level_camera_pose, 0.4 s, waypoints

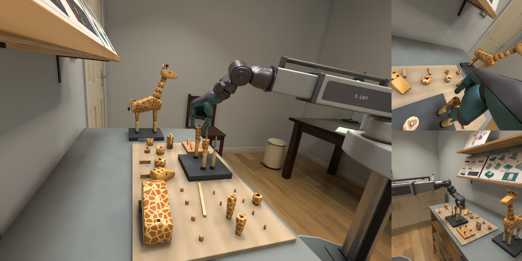R 26 188 698, -6 99 -8, -83 -1 55, 14, tips 15 25 122, 15 70 123, 7 36 86, -9 31 79, -18 32 70. Camera 354, 3 28 96, 100 -10 0
R507547424494599492417499555014t500500500i500500500m500500500r500500500l500500500

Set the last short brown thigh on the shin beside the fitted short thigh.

R507541409494600492416499554013i500500501m500500499l500500501
